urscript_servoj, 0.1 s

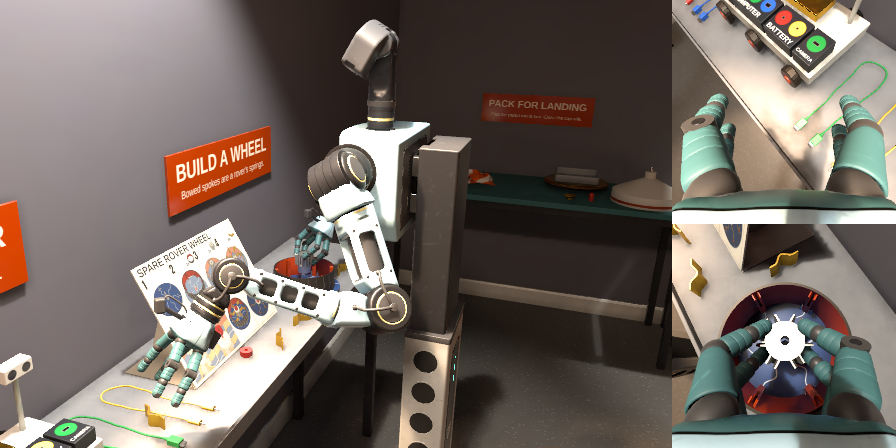R joints -43 62 11 124 83 -45 39, 348 -258 107, 32 55 -77, 87 -50 1, 25, tips 19 -19 129, 19 21 129, -19 27 131, -19 -26 131. L joints -33 11 48 132 11 -76 107, 270 581 176, 33 58 -74, 74 -65 -17, 112, tips 19 66 131, 19 -66 131, -19 -66 131, -19 66 131. Torso joints 796. Base. Camera -326 1339 762, 32 -90 -30, -94 -34 2
servoj([-0.7536, 1.0831, 0.1986, 2.1559, 1.4513, -0.7823, 0.6768]) # right
rq_move(199) # right
set_thumb([0.019, -0.019, 0.129]) # right
set_index([0.019, 0.021, 0.129]) # right
set_middle([-0.019, 0.027, 0.131]) # right
set_ring([-0.019, -0.026, 0.131]) # right
servoj([-0.5704, 0.1852, 0.8389, 2.2986, 0.1885, -1.3179, 1.8590]) # left
rq_move(0) # left
set_thumb([0.019, 0.066, 0.131]) # left
set_index([0.019, -0.066, 0.131]) # left
set_middle([-0.019, -0.066, 0.131]) # left
set_ring([-0.019, 0.066, 0.131]) # left
set_torso([0.796])
set_base([0.000, 0.000, 0.0000])

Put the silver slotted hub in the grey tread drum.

servoj([-0.7399, 1.0817, 0.1787, 2.1399, 1.4541, -0.7759, 0.6637]) # right
rq_move(233) # right
set_thumb([0.019, 0.004, 0.118]) # right
set_index([0.019, -0.012, 0.111]) # right
set_middle([-0.019, -0.016, 0.108]) # right
set_ring([-0.019, 0.015, 0.109]) # right
set_base([0.000, 0.000, 0.0002])
